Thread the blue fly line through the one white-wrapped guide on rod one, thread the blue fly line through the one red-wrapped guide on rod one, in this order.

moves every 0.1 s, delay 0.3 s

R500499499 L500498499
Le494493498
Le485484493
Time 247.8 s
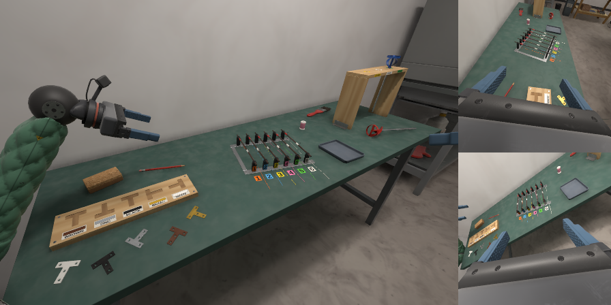C531 R605553340460550577591525532110e683612227 L443568386576546546548508413110e342636302

L500499498e480477489
Le479475488
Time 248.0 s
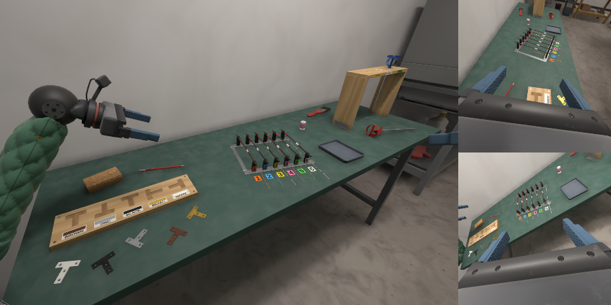C531 R604553340460550577591525532110e683612227 L443567386576546546548508413110e342636302

Le480474489
Le482475490
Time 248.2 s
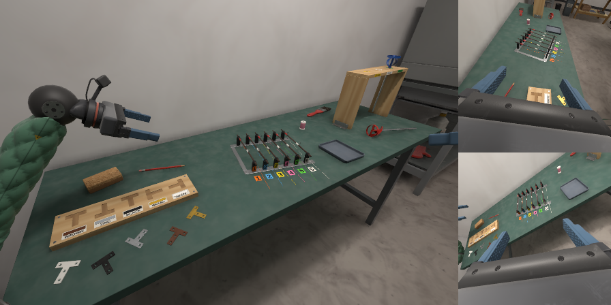C531 R604553340460550577591525532110e683612227 L443567386576546546548508413110e339633301

Le483475491
Le484475491
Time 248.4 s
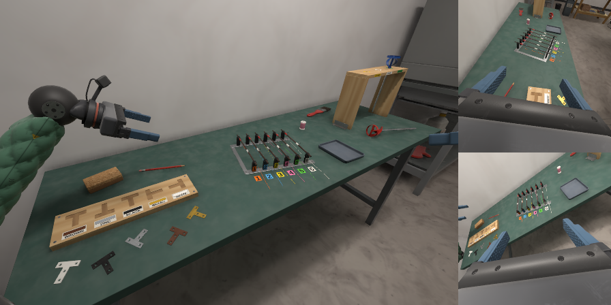C531 R605553340460550577591525532110e683612227 L443568386576546546548508413110e335628298

R501499498 Le486475492
Le487475493
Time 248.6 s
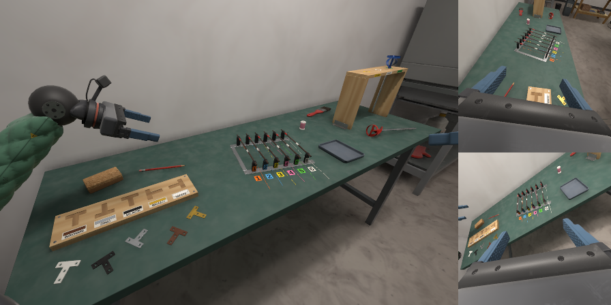C531 R605553340460550577591525532110e683612227 L443568386576546546548508413110e331623295

Le488476494
Le489476494
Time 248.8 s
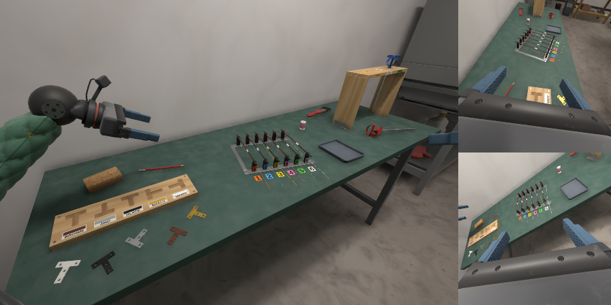C531 R605553340460550577591525532110e683613227 L443568386576546546548508413110e328618293

L501498499e490477495
Le490477495
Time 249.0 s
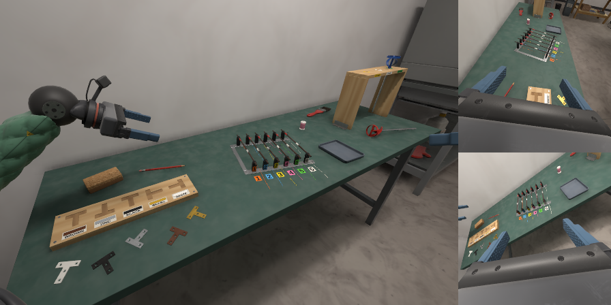C531 R605553340460550577591525532110e683612227 L443568386576546546548508413110e325613291

Le491478495
Le492478496
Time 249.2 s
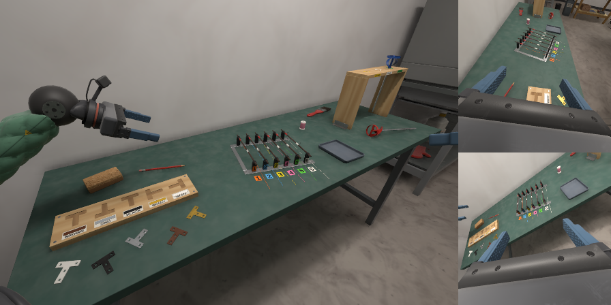C531 R605553340460550577591525532110e683613227 L443568386576546546548508413110e323609289

Le492479496
Le493480497
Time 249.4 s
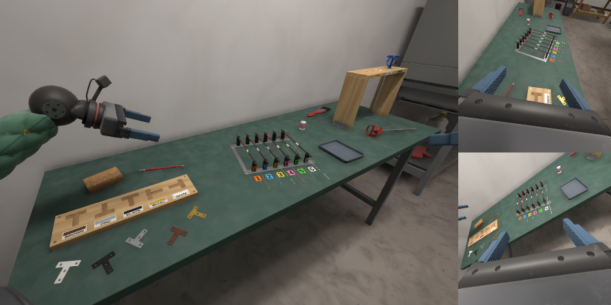C531 R605553340460550577591525532110e683613227 L444568386576546546548508413110e321605288

Le494480497
Le494480497
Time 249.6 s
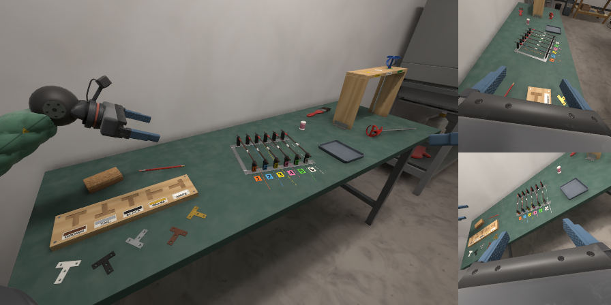C531 R605553340460550577591525532110e683613227 L444568386576546546548508413110e319601286

Le495481498
Le496485499
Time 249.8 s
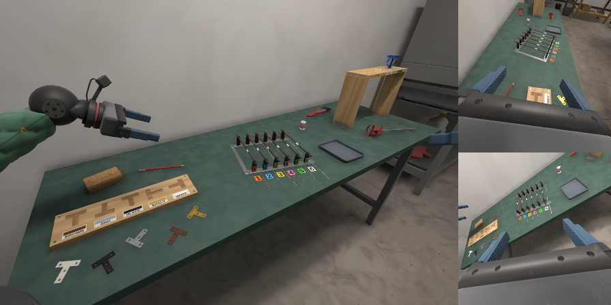C531 R605553340460550577591525532110e683612227 L444567386576546546548508413110e318597285

hold
hold
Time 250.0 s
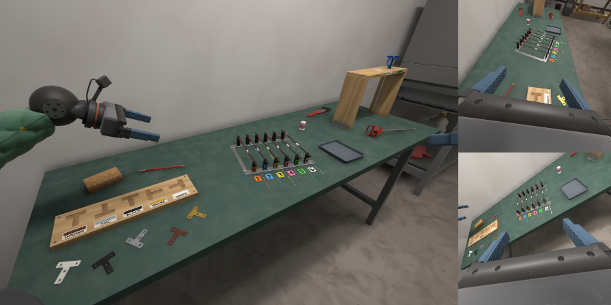C531 R605553340460550577591525532110e683612227 L444568386576546546548507413110e317593284

hold
R499499499501499499500
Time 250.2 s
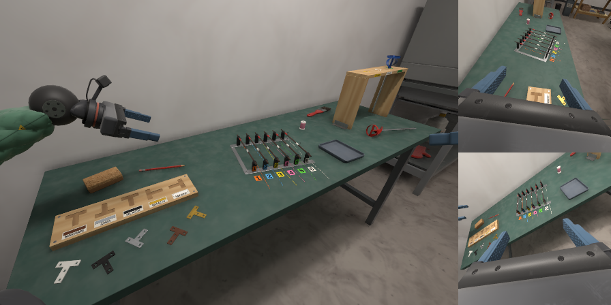C531 R605553340460550577591525532110e683613227 L444567386576546546548508413110e316591283

R498500500501499497500
R496501502502497494500
R493502504503494489500
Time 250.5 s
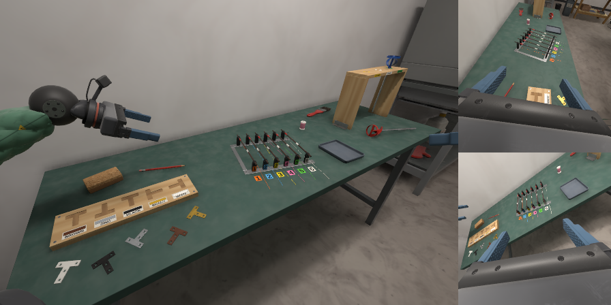C531 R605553340460550577591525532110e683612227 L444568386576546546548508413110e316590283

R488505506504490484500
R484506508505487479500
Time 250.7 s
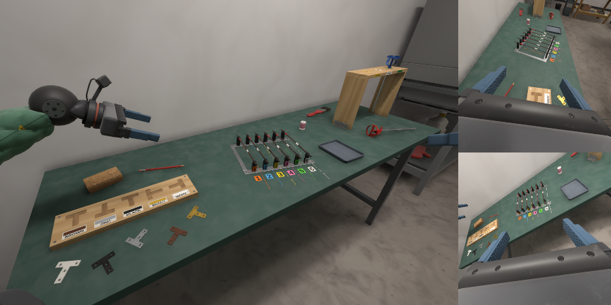C531 R604553340460550577592523533110e683612228 L444568386576546546548508413110e316590283

R482507510506485475500
R481508511507483473500
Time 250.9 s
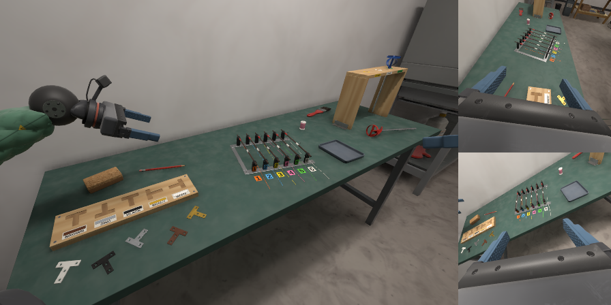C531 R603554341461552576592515537110e683612230 L444568386576546546548508413110e316590283

R480509511507481472500
R478509512506480472500
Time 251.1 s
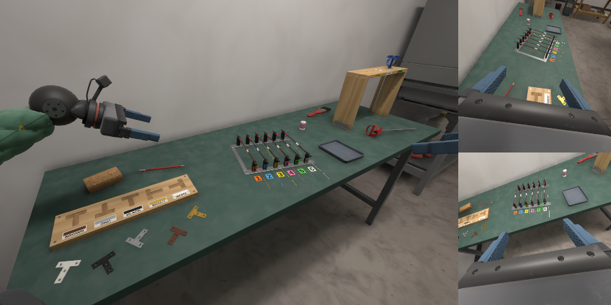C531 R599555343462555574589500546110e683610234 L444568386576546546548508413110e316590283

R479509512506480472500
R478509512506478472500
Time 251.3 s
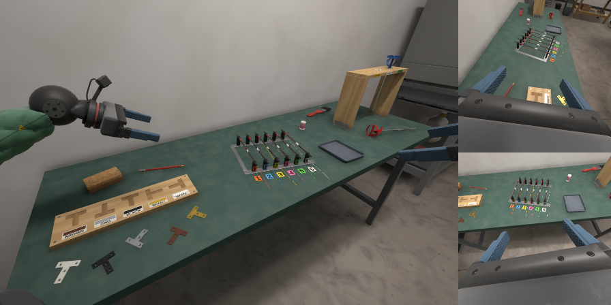C531 R595557346464558573580480556110e682608240 L444568386576546546548508413110e316590283

R478509512505477472500
R478509512504478473500
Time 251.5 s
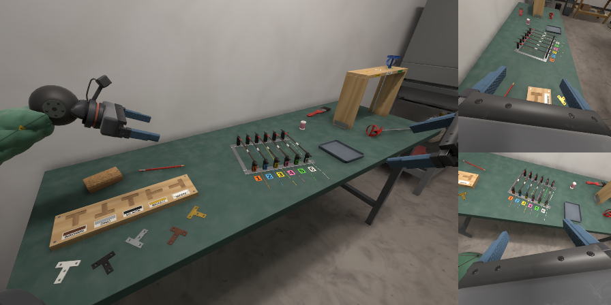C531 R590560348466562571565462565110e681605246 L444568386576546546548508413110e316590283

R479508512504477474500
R479508511504476474500
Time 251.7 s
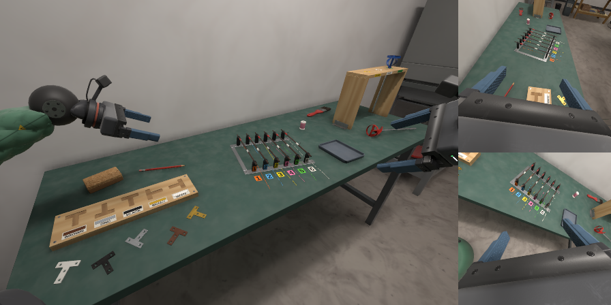C531 R585562351469566568544446572110e680603253 L444568386576546546548508413110e316590282

R479509512504475474500
R479509512503475475500
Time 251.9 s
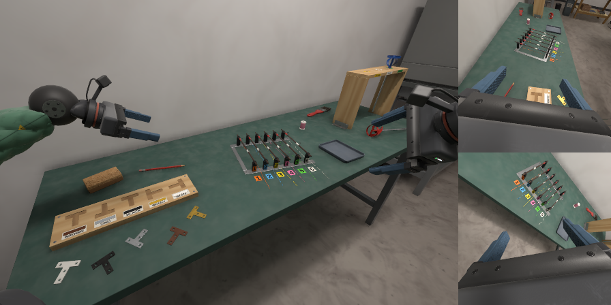C532 R580564354472570565519437576110e679600260 L444568386576546546548508413110e316590282

R479509511502475476500
R478508512502474476500
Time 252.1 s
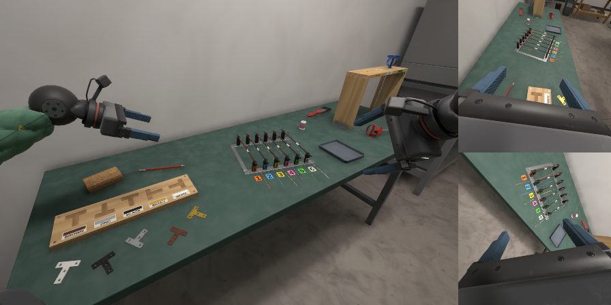C532 R576566357474574563493434575110e677597266 L444568386576546546548508413110e316590282

R478508512501473477500
R479509512501472477500
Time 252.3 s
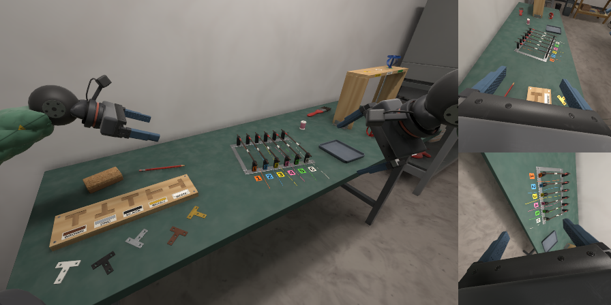C532 R571569360477577560467436569110e675594272 L444568386576546546548508413110e316590282

R480509511501473478500
R480510511500472479500
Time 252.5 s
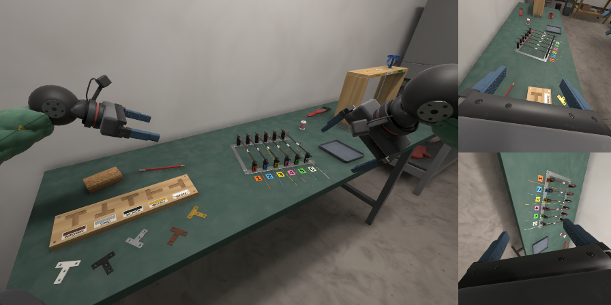C532 R566571363480580557443443559110e672590278 L444568386576546546548508413110e316590282

R480511511499471479500
R481513510499472480500
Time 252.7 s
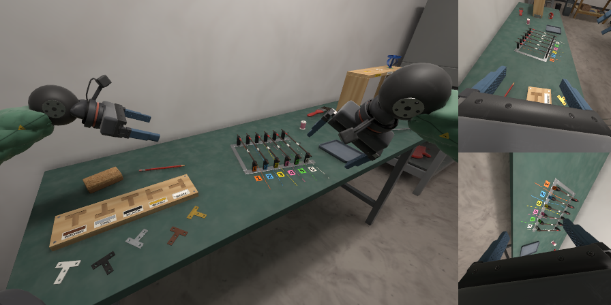C532 R561573365482583553423455545110e669586284 L444568386576546546548508413110e316590282

R483513509499473482500e485493521
R487511507499477485500e487495517
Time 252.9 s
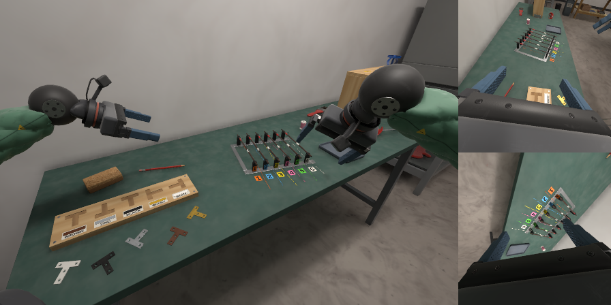C532 R557576368485585550409468527110e666583289 L444568385576546546548508413110e316590282

R489509505499482488500e488496515
R492506503499486491500
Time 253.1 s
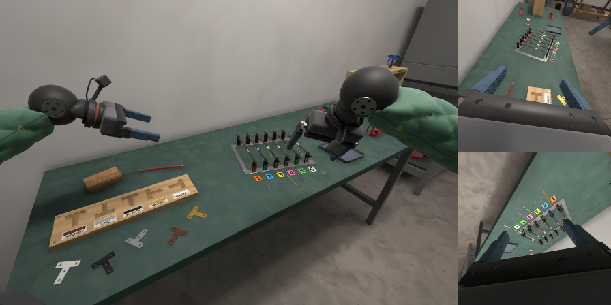C532 R553579371488588546402483507110e663580294 L444568385576546546548508413110e316590282

R495504501500491494500
R498502500500495497500
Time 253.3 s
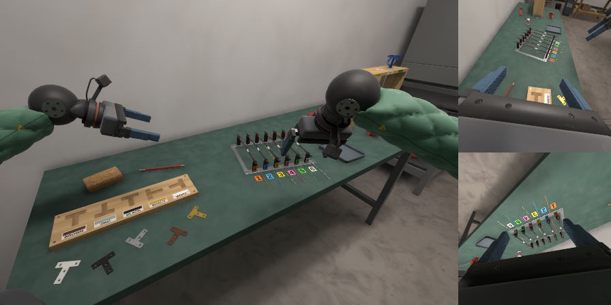C532 R550581372490589544401494489110e660579297 L444567385576546546548508413110e316590282

hold
hold
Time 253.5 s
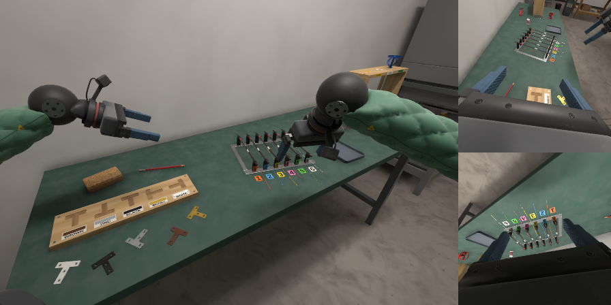C532 R548583373492590542402501479110e659577300 L444567385576546546548508413110e316590282

R500499499500500500500
hold
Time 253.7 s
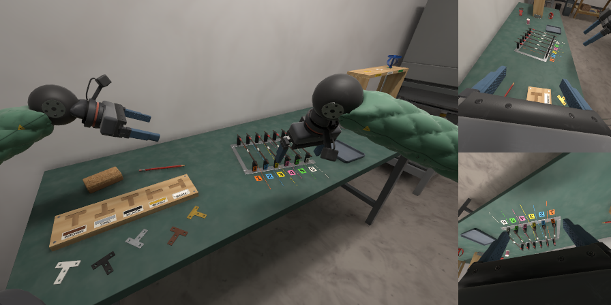C532 R547584374493591542403504474110e658577300 L444567385576546546548508413110e316590282

hold
R501498499
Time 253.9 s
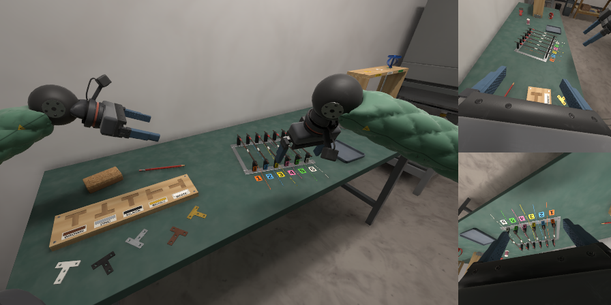C532 R547584374493591542403504474110e658577300 L444567385576546546548508413110e316590282

hold
hold
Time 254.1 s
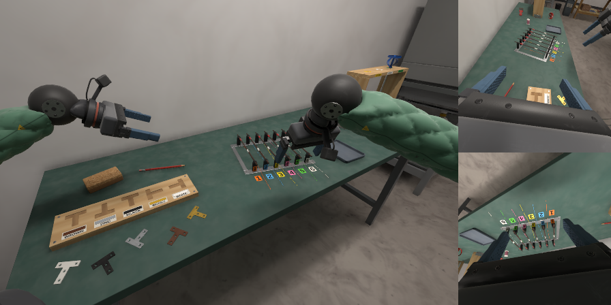C532 R547584374493591542404504474110e658577301 L444567385576546546548508413110e316590282

R501498498
R501497497
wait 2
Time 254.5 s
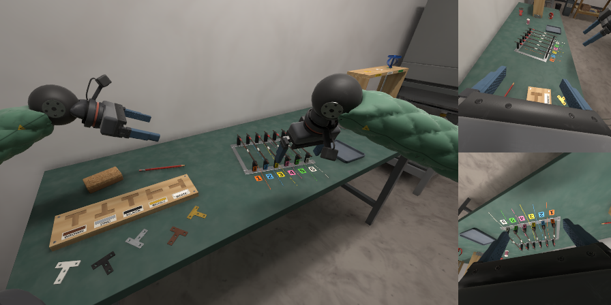C532 R547584374493591542404504474110e658577301 L444567385576546546548508413110e316590282

R501499499
hold
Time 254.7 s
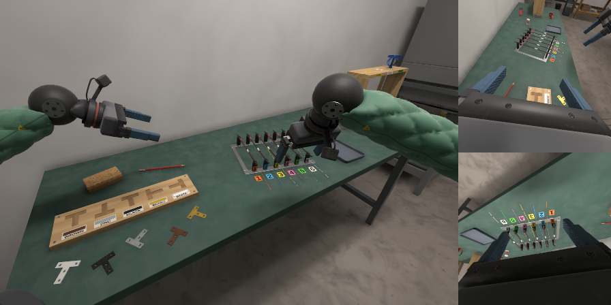C532 R547584373493591542404504474110e658577300 L444567385576546546548508413110e316590282

R501500500500500500460
R500502501499500500460
R499507505497500499460
R498515512494501499460
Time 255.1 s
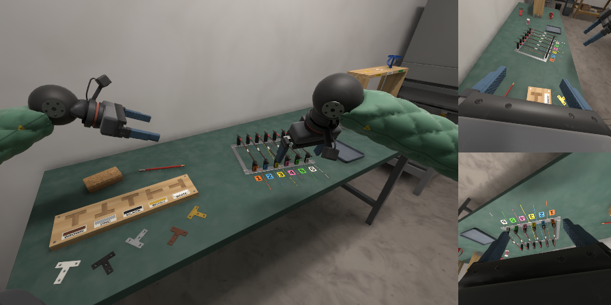C532 R547584374493591542404504474110e658577300 L444567385576546546548508413110e316590282

R498523518490502499460
R497529523488502499460
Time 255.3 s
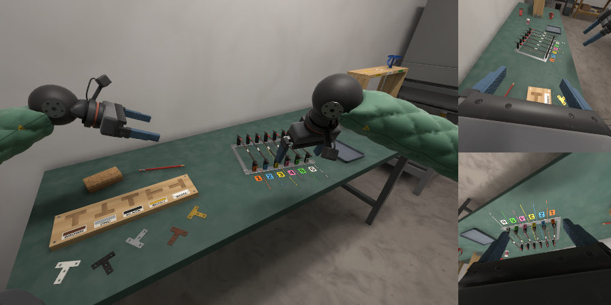C532 R547584374493591541404504474108e658577301 L444567385576546546548508413110e316590282

R497531525487502498461
R496532525486501498500
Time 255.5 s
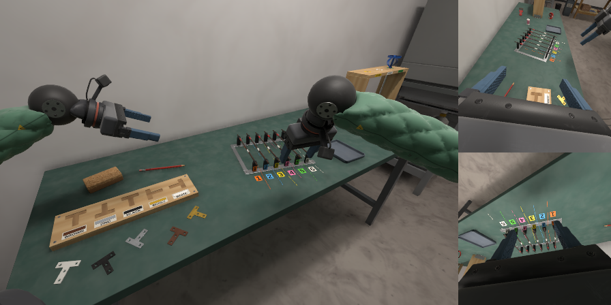C532 R547588377494593537403504474068e656578303 L444567385576546546548508413110e316590282

R496532525487501498500e479495520
R497530524488502498500e478492520
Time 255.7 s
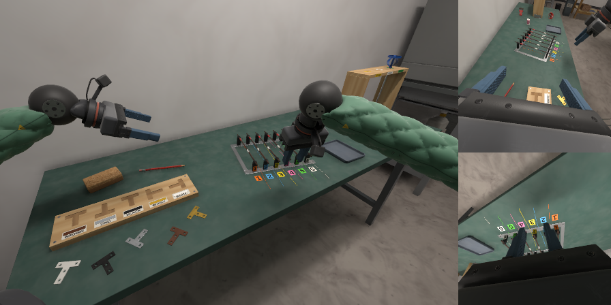C532 R546594382495596528403502476028e652580306 L444568385576546546548508413110e316590282

R498524521490502499500e478499518
R498518514492501499500e481506514
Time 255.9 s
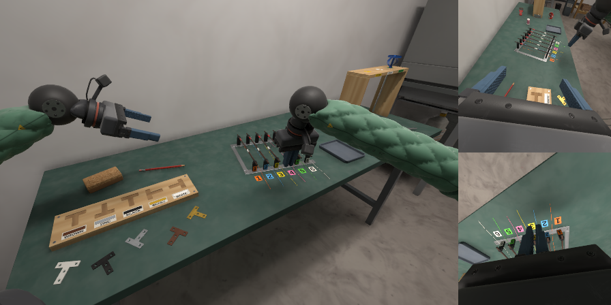C532 R545602387497598518403502476006e647581310 L444568385576546546548508413110e316590282

R500510508496501499500e488503509
R500503503499501500500
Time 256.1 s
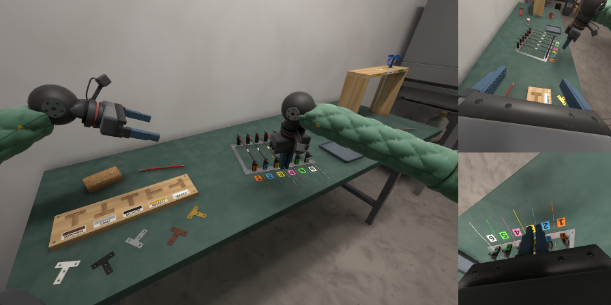C532 R544608393499600508403501477006e644579314 L444568385576546546548508413110e316590282

R500500500500500500500
hold
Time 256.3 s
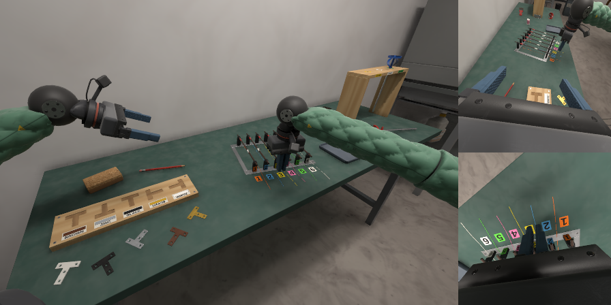C532 R544613396500600502402500478006e640580316 L444568385576546546548508413110e316590281

R501498499500500500500
hold
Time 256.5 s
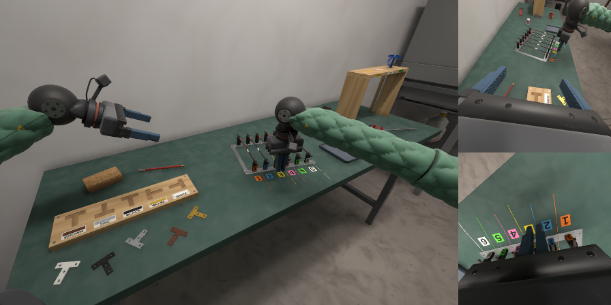C532 R544614397500600500402500479006e639580317 L444568385576546546548508413110e316590282

hold
R500503500
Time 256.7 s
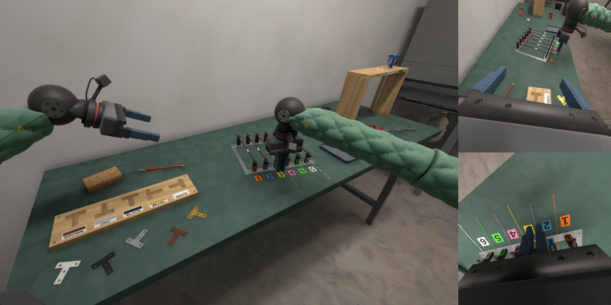C532 R543614398500600500402500479006e639580317 L444567385576546546548508413110e316590282

R499509502500499500500
R499515504500498500500
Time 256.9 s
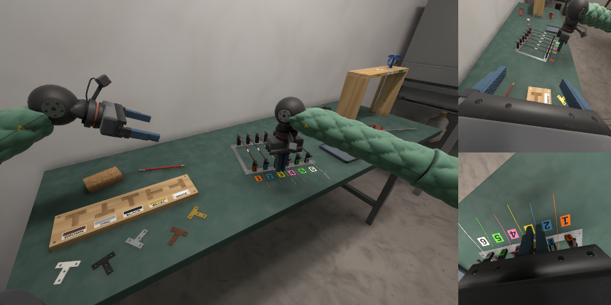C532 R544614398500600500402500479006e639580317 L444568385576546546548508413110e316590282

R499517505
R500514502
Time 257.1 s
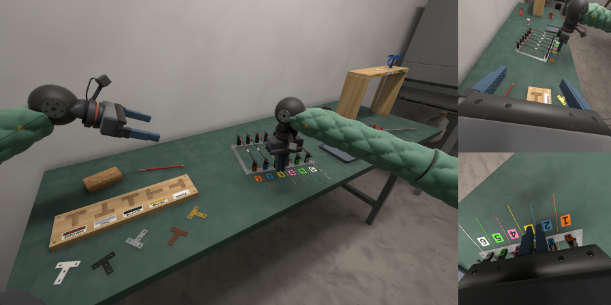C532 R544615398500600500402500479006e639580317 L444568385576546546548508413110e316590282

R500508500
R500503499
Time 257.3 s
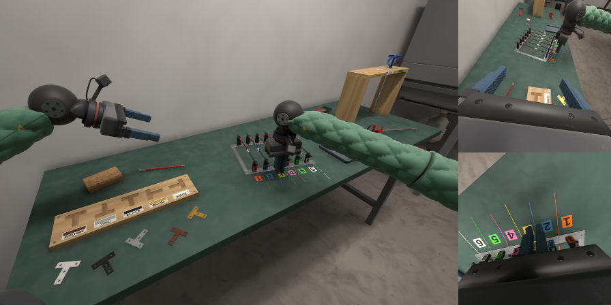C532 R543619399500600500403500477006e638581317 L444568385576546546548508413110e316590282

R500501499500499500500
hold
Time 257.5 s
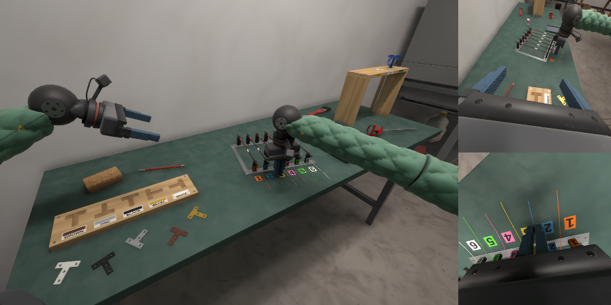C532 R543622400500600500403500477006e638583317 L444568385576546546548508413110e316590282

hold
R500500499
